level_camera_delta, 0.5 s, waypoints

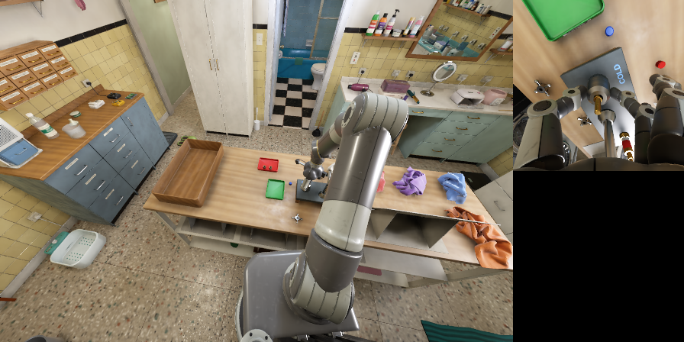R 292 812 568, 0 100 0, 62 0 79, 37, tips 0 -31 176, 30 95 176, 0 29 178, -30 95 176. Base. Camera 924, 0 77 63, 100 0 0

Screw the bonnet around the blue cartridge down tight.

R499500500499433500511t500496500i500505497m500506500r500505497 B500500500
